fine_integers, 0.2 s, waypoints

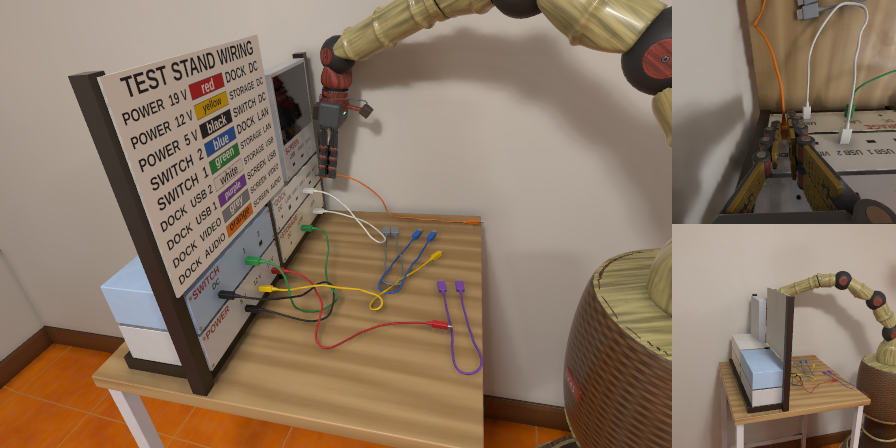R 677 -436 152, 19 -3 -98, 17 99 1, 9. Base. Camera 515 573 549, 14 -87 -48, -99 -10 -10
67741,-43562,15249,2506,29342,-164,862,0,0,0

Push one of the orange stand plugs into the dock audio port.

68226,-43589,15181,2494,29338,-159,8,-1,-1,0
